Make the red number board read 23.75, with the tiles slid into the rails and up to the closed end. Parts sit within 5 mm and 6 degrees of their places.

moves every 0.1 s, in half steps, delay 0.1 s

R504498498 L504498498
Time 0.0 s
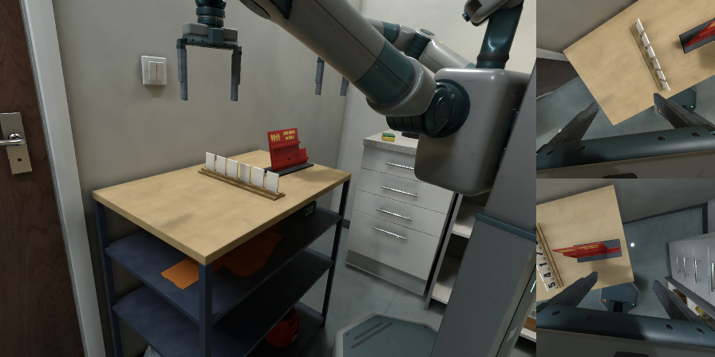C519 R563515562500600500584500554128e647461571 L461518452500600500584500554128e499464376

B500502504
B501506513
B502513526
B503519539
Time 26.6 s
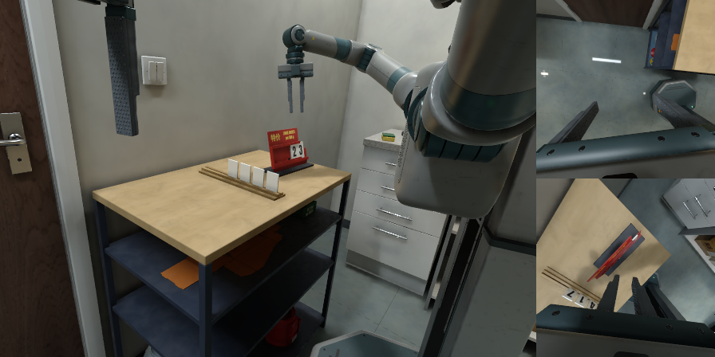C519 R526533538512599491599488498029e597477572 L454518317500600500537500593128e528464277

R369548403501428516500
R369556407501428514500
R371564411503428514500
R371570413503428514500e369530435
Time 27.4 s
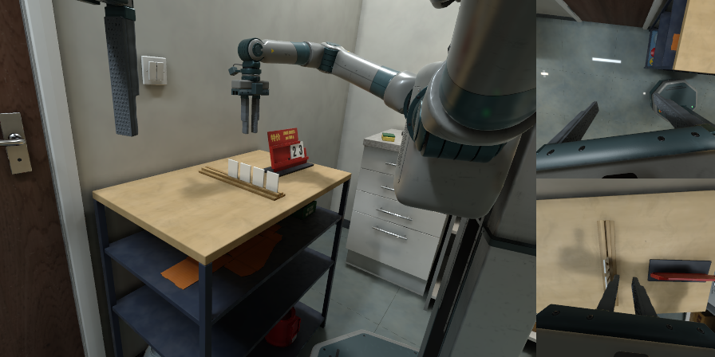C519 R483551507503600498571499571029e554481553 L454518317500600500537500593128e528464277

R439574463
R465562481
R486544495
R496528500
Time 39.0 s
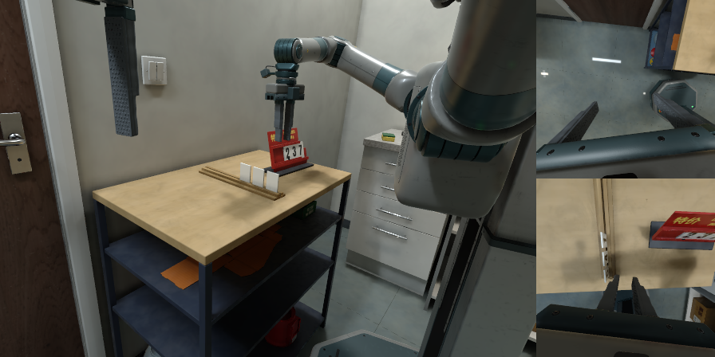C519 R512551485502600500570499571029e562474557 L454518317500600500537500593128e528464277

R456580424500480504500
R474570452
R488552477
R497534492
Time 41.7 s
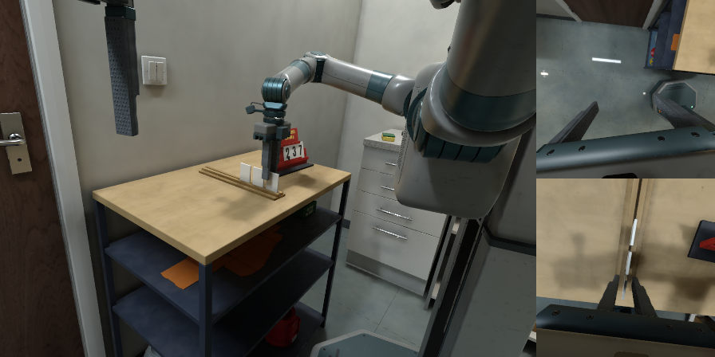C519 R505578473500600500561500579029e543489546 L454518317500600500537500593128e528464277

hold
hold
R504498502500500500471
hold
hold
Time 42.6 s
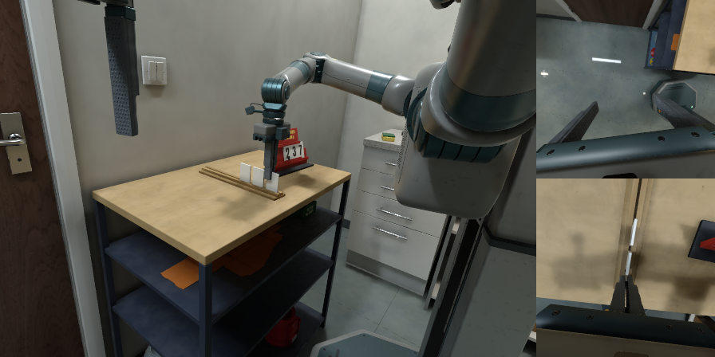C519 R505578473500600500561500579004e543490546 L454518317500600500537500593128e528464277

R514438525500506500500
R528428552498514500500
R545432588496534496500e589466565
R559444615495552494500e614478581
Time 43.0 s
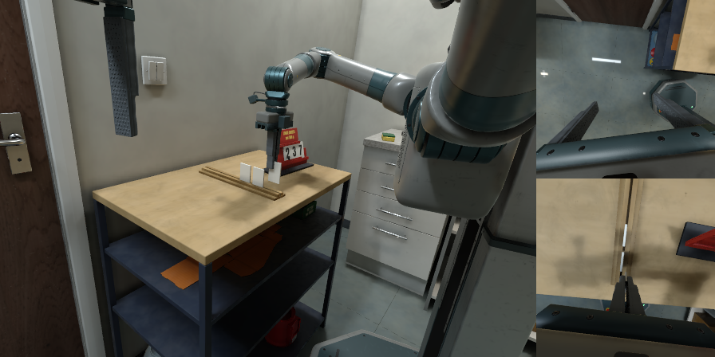C519 R507568478500600500564500577004e548485549 L454518317500600500537500593128e528464277

R568456632495566490500e628488585
R571466640495574488500e636498581
R573472642497578486500e637508573
R573476640497580484500e635512563
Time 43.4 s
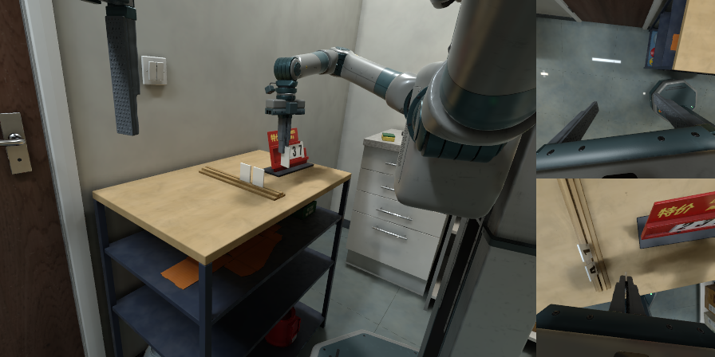C519 R517561499504600495588498548004e568483563 L454518317500600500537500593128e528464277

R575480641499580484500e636516555
R575482643499580482500e631516545
R577484643501580482500
R575486645503580482500
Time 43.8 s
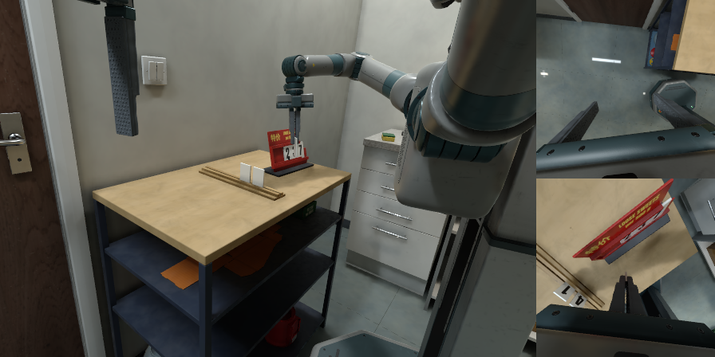C519 R529558522510599490599490505004e591485573 L454518317500600500537500593128e528464277

R577490643504578480500
R575492643506578478500
R577498641506574478500e585526511
R575504639508566481500e576522506
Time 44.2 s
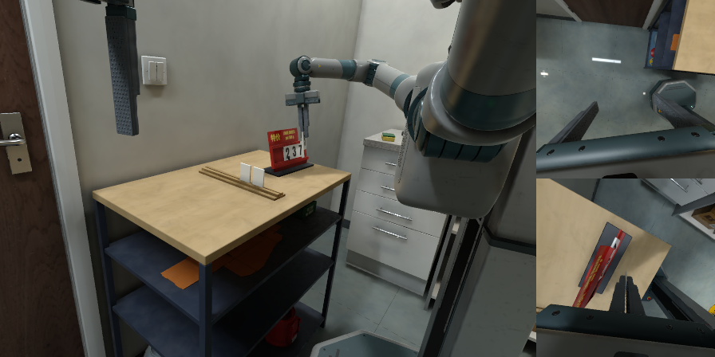C519 R540556546516598486590480461004e610490578 L454518317500600500537500593128e528464277

R570512624505548484500
R562520603505530490500
R546528570
R531532541
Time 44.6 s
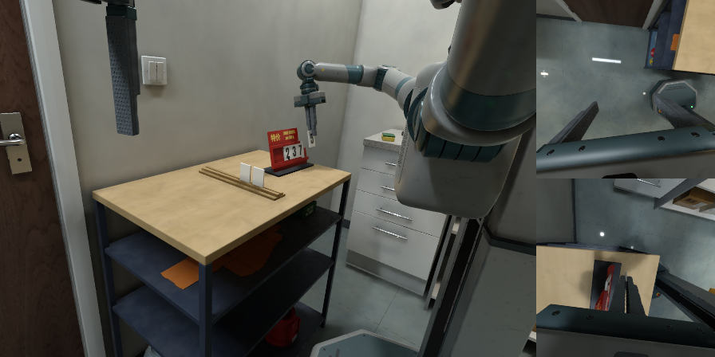C519 R551559565519597483575474439004e622495579 L454518317500600500537500593128e528464277

R517526517502502498500
R508518505
hold
hold
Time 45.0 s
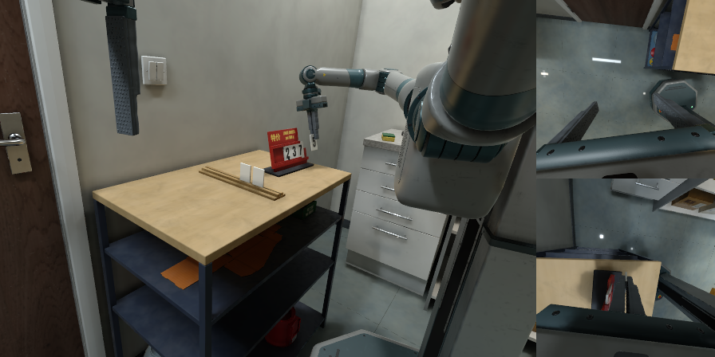C519 R554563569520597483573474437004e626497579 L454518317500600500537500593128e528464277

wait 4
R502498498
R500498496
hold
hold
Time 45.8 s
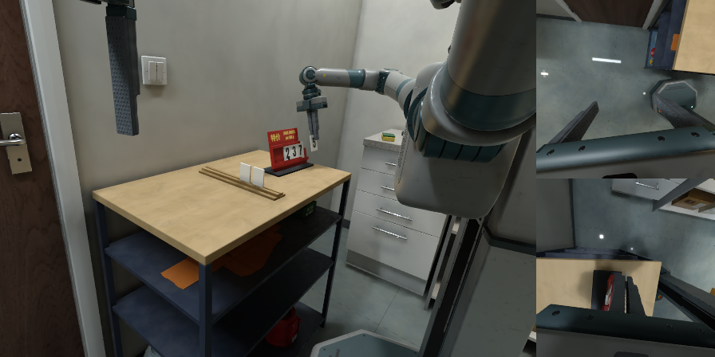C519 R554563568520597483573474437004e626498579 L454518317500600500537500593128e528464277

hold
hold
R495510510
R488522519
R482530525
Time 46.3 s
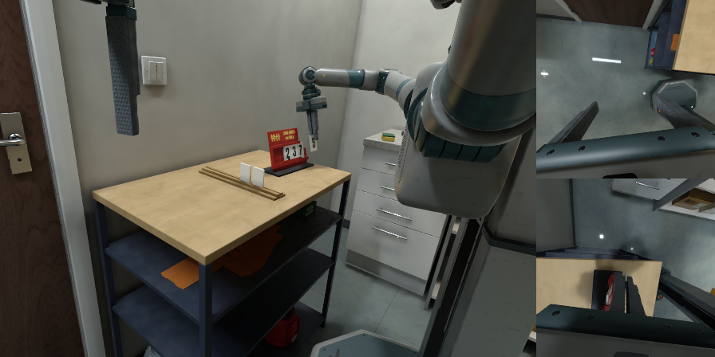C519 R553564569520597483573474437004e625498579 L454518317500600500537500593128e528464277

R478532526
R480530522
R483524517
R486516505
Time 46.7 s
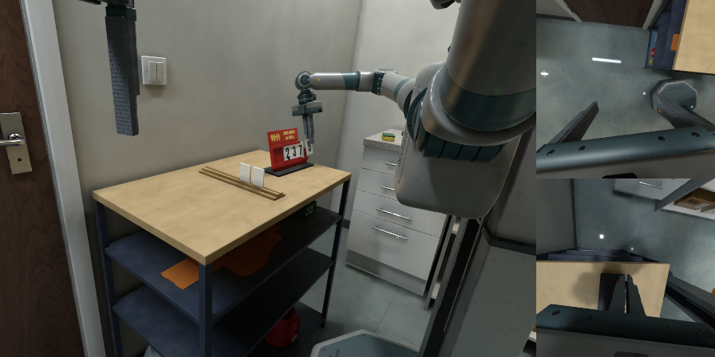C519 R550569573520596483573474437004e621498580 L454518317500600500537500593128e528464277

R484510495
R483504487
R484500481
R480498474
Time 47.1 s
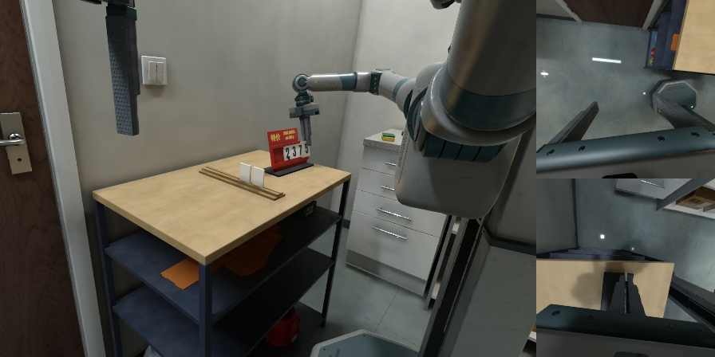C519 R547571572520597483573474437004e618498580 L454518317500600500537500593128e528464277

R478498472e474486498
R475498468
R475498468
R476498470
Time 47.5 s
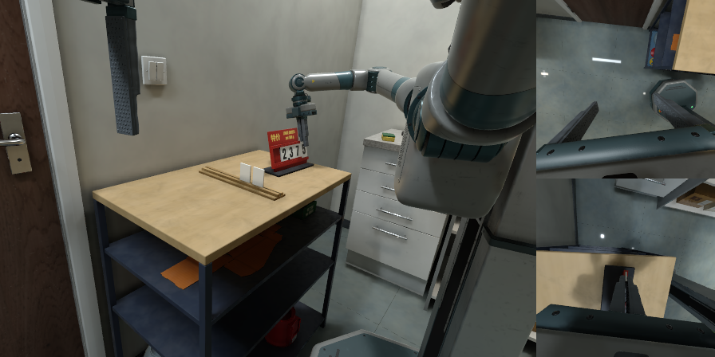C519 R543571568520597484573474437004e615497579 L454518317500600500537500593128e528464277

R482498474
R489498483500500502500
R495498492
hold
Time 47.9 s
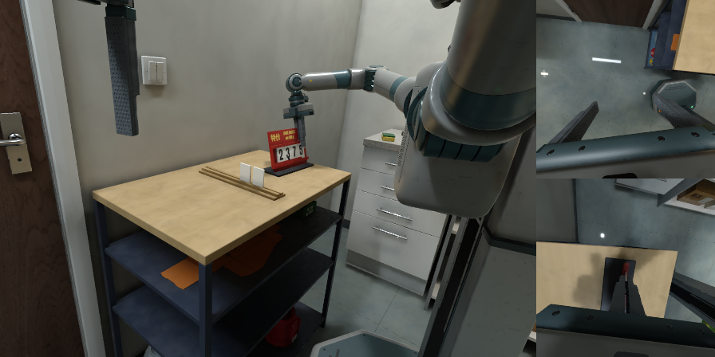C519 R540571564520597483573474437004e611496579 L454518317500600500537500593128e528464277

hold
hold
R502500500500500500525
hold
hold
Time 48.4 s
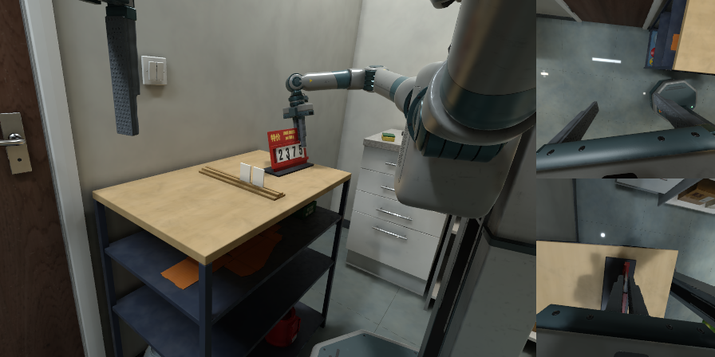C519 R540571564519597483574474437026e611496579 L454518317500600500537500593128e528464277

hold
R510498505
R521498514498500502500
R531496519494502505500
R539496519487504511500
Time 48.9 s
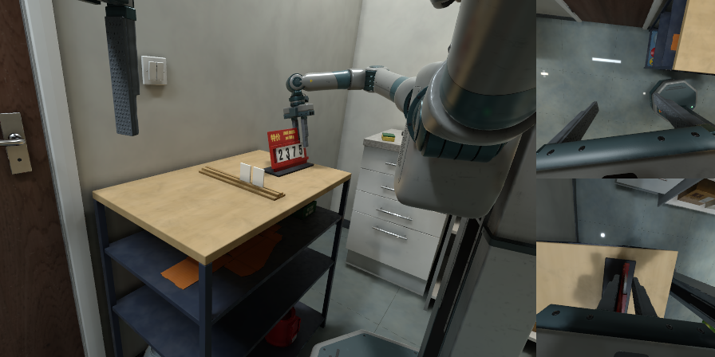C519 R541571564519597483574474437029e612496579 L454518317500600500537500593128e528464277

R537494511485506515500
R532492497485506515500
R521492484487506511500
R506494474
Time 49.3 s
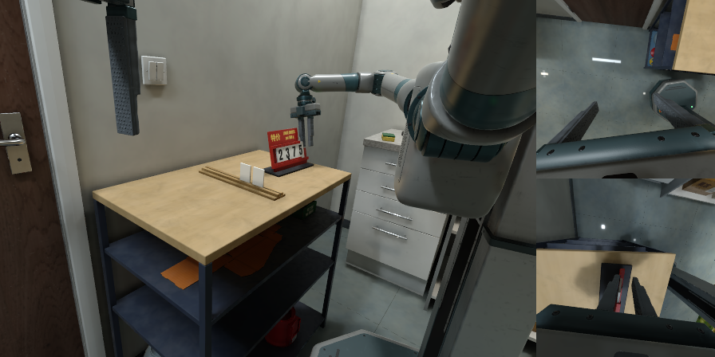C519 R546571567512596476574475437029e623500580 L454518317500600500537500593128e528464277

R494496471
R486498471
R482498474
R484498477
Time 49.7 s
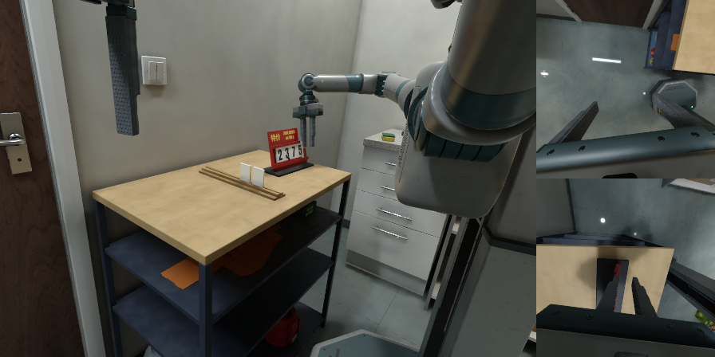C519 R546570563509596472573474437029e625500580 L454518317500600500537500593128e528464277

R486498481
R489498485
R493498489
R496498494
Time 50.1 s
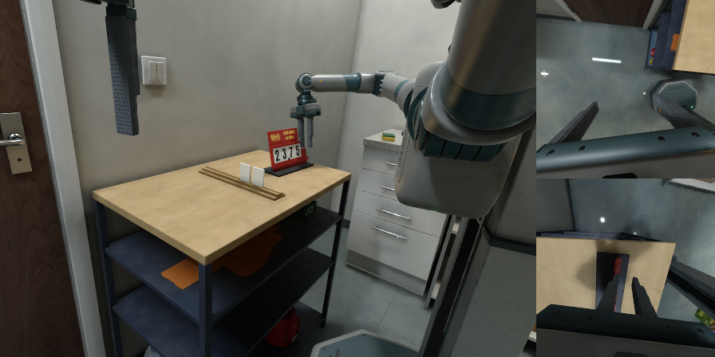C519 R543570559510596472573474437029e622500580 L454518317500600500537500593128e528464277

hold
hold
hold
R512488501
R526476504
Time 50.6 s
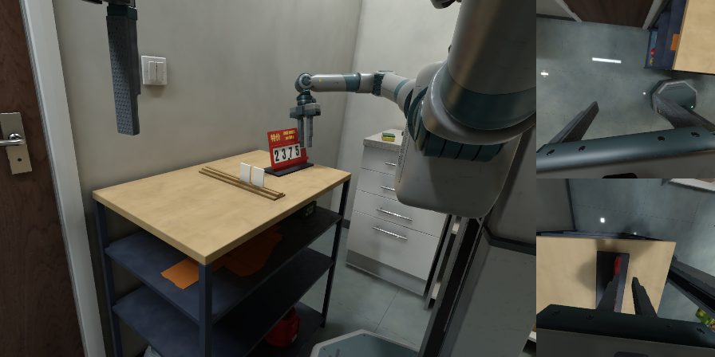C519 R543570559510596472573474436029e621499580 L454518318500600500537500593128e528464277

R544458500504500504500
R557442491512500505500
R562432475521500508500
R559424465531502509500
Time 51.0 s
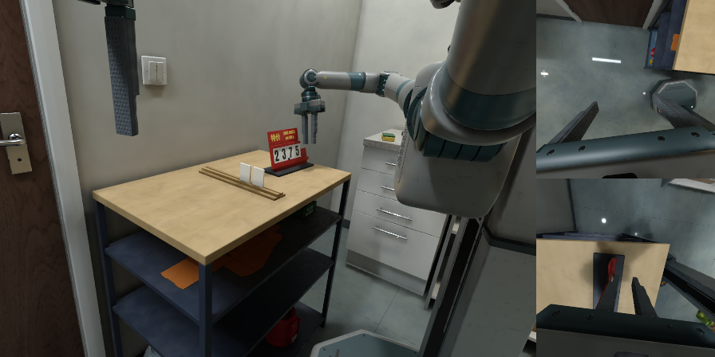C519 R548565559508596474573477436029e628500579 L454518317500600500537500593128e528464277

R554426458535502511500e547490492
R546430458535502511500
R537440459525502508500
R529454466518502503500
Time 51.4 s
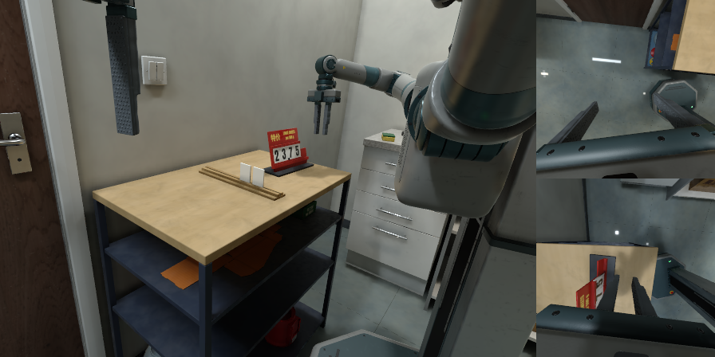C519 R557553553502600493574494433029e637499578 L454518317500600500537500593128e528464277

R518470477
hold
hold
hold
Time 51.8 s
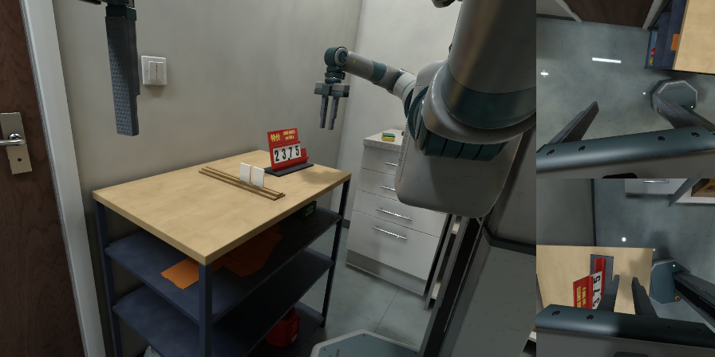C519 R560547548500600501573501432029e638498578 L454518317500600500537500593128e528464277

hold
hold
hold
hold
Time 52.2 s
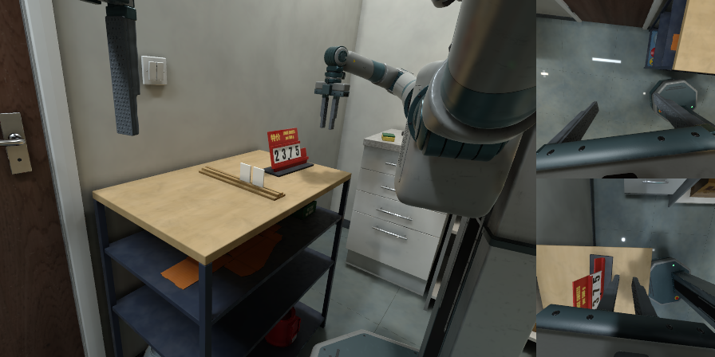C519 R561547548500600500573500432029e638498578 L454518317500600500537500593128e528464277

hold
hold
hold
hold
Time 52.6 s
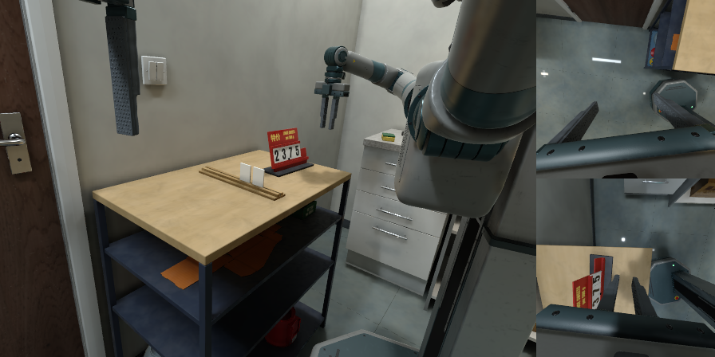C519 R561547548500600500573500432029e638498578 L454518317500600500537500593128e528464277

done
